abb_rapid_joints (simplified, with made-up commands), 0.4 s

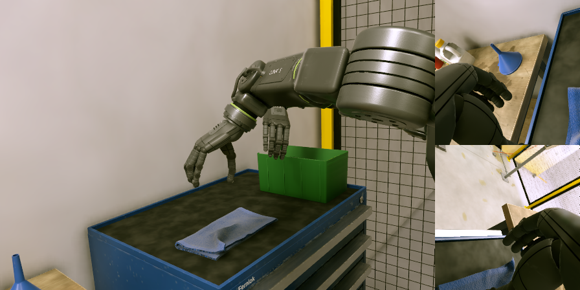R joints 111 90 -94 115 129 -77 -64, 387 -313 177, 18 7 -98, 4 100 8, 54, tips 12 6 105, 18 73 106, 3 73 106, -11 73 102, -23 73 92. L joints 110 -3 -97 76 73 -79 85, 553 -129 177, 2 -4 -100, -100 -4 -2, 54, tips 12 -6 104, 18 -73 105, 4 -73 105, -10 -73 102, -23 -74 92. Torso joints 758. Camera 565 555 371, -4 -98 -19, -100 5 -6
T_ROB_R: MoveAbsJ [111.2,90.2,-94.2,115.2,129.1,-76.7,-63.9], v10, fine, tool0;
T_ROB_R: g_MoveTo 53.7;
T_ROB_R: Set_thumb [12.3,6.4,104.7];
T_ROB_R: Set_index [17.6,72.6,105.6];
T_ROB_R: Set_middle [3.0,72.7,105.5];
T_ROB_R: Set_ring [-10.6,72.8,102.1];
T_ROB_R: Set_little [-23.0,72.7,91.8];
T_ROB_L: MoveAbsJ [109.6,-2.7,-97.2,76.4,73.0,-79.5,85.3], v10, fine, tool0;
T_ROB_L: g_MoveTo 53.9;
T_ROB_L: Set_thumb [12.4,-6.2,104.4];
T_ROB_L: Set_index [17.7,-72.8,105.1];
T_ROB_L: Set_middle [3.6,-72.6,105.2];
T_ROB_L: Set_ring [-10.5,-73.0,101.9];
T_ROB_L: Set_little [-22.8,-74.1,91.9];
Set_torso [757.8];

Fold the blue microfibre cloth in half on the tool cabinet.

T_ROB_R: MoveAbsJ [111.5,91.0,-93.7,115.8,129.7,-76.9,-63.8], v20, fine, tool0;
T_ROB_R: g_MoveTo 54.9;
T_ROB_R: Set_thumb [12.5,6.3,104.6];
T_ROB_R: Set_index [17.6,73.3,105.5];
T_ROB_R: Set_middle [3.0,73.3,105.5];
T_ROB_R: Set_ring [-10.5,73.4,102.0];
T_ROB_R: Set_little [-23.2,75.5,92.1];
T_ROB_L: MoveAbsJ [110.1,-2.5,-97.0,76.2,73.5,-80.0,84.9], v20, fine, tool0;
T_ROB_L: g_MoveTo 54.3;
T_ROB_L: Set_thumb [12.6,-6.5,104.3];
T_ROB_L: Set_index [17.6,-72.3,105.1];
T_ROB_L: Set_ring [-10.4,-73.7,101.9];
T_ROB_L: Set_little [-23.1,-74.9,91.9];
